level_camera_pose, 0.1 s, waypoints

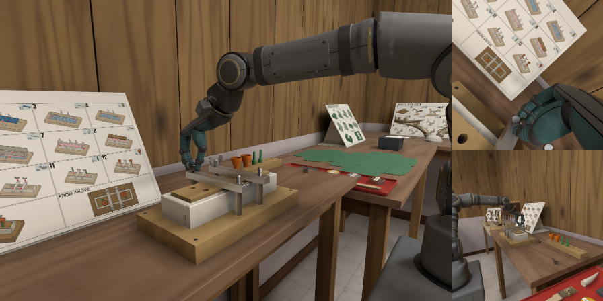R -71 130 541, -4 100 1, -74 -4 67, 8, tips 13 28 104, 20 47 105, 5 48 105. Base. Camera 238, 0 18 98, 100 1 0
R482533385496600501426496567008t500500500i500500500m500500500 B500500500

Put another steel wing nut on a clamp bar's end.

R482533385497600501426497567014t500496500i500504500m500504500 B499500500
